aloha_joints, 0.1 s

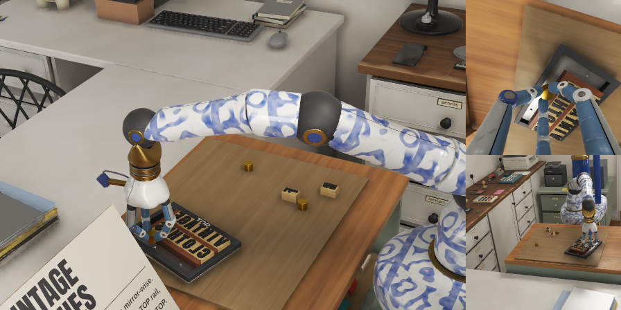R joints -31 58 -20 49 17 72 120, 650 246 66, 6 2 -100, -25 -97 -4, 15, tips 0 -10 146, 16 9 147, -16 9 147. Torso joints 508. Base. Camera -111 1139 988, 44 -72 -54, -87 -50 -5
[-0.535, 1.008, -0.344, 0.850, 0.303, 1.256, 2.098, 0.11, 0.000, -0.010, 0.146, 0.016, 0.009, 0.147, -0.016, 0.009, 0.147, 0.508, 0.000, 0.000, 0.000]

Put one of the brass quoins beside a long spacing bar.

[-0.535, 1.005, -0.343, 0.861, 0.304, 1.248, 2.096, 0.00, 0.000, -0.007, 0.144, 0.005, 0.006, 0.142, -0.005, 0.007, 0.142, 0.508, 0.000, 0.000, 0.000]
